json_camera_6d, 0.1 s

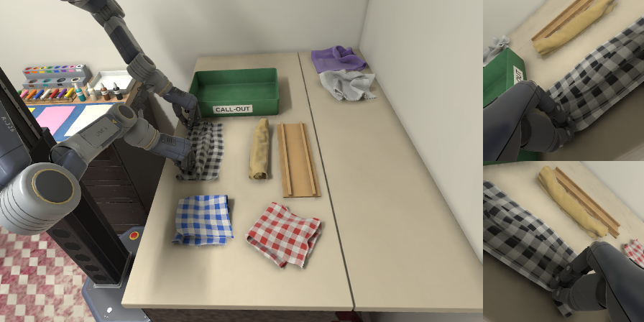R -171 14 889, 9 67 73, 99 -15 1, 0, tips 15 39 126, 25 49 125, 5 50 125, -10 43 56, -22 42 51. L -179 -124 1033, 9 75 65, -99 1 12, 0, tips 15 -40 125, 23 -46 124, 6 -52 125, -10 -43 56, -22 -42 51. Base. Camera 641, -7 -72 -70
{"right": {"position": [-0.171, 0.014, 0.889], "rotation": [-0.112, -0.723, 0.681, 0.989, -0.145, 0.008], "gripper": 0.000, "thumb": [0.015, 0.039, 0.126], "index": [0.025, 0.049, 0.125], "middle": [0.005, 0.050, 0.125], "ring": [-0.010, 0.043, 0.056], "little": [-0.022, 0.042, 0.051]}, "left": {"position": [-0.179, -0.124, 1.033], "rotation": [-0.083, 0.658, -0.748, -0.992, 0.015, 0.123], "gripper": 0.000, "thumb": [0.015, -0.040, 0.125], "index": [0.023, -0.046, 0.124], "middle": [0.006, -0.052, 0.125], "ring": [-0.010, -0.043, 0.056], "little": [-0.022, -0.042, 0.051]}, "base": [0.000, 0.000, 0.000]}

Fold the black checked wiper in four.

{"right": {"position": [-0.170, 0.011, 0.886], "rotation": [-0.112, -0.724, 0.681, 0.989, -0.145, 0.008], "gripper": 0.000, "thumb": [0.017, 0.061, 0.118], "index": [0.021, 0.041, 0.122], "middle": [0.005, 0.042, 0.121], "ring": [-0.011, 0.043, 0.056], "little": [-0.022, 0.042, 0.051]}, "left": {"position": [-0.178, -0.127, 1.030], "rotation": [-0.084, 0.663, -0.744, -0.992, 0.018, 0.127], "gripper": 0.000, "thumb": [0.017, -0.058, 0.118], "index": [0.021, -0.040, 0.121], "middle": [0.005, -0.046, 0.121], "ring": [-0.011, -0.044, 0.056], "little": [-0.021, -0.041, 0.051]}, "base": [0.000, 0.000, 0.000]}
